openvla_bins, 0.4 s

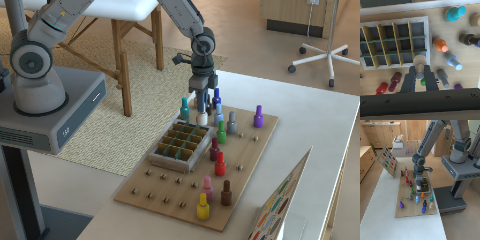R 71 -45 1679, 2 83 56, 40 -52 75, 16. Base. Camera 1043, -3 -83 -56

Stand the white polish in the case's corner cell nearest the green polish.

128 142 137 128 128 128 1 128 128 128
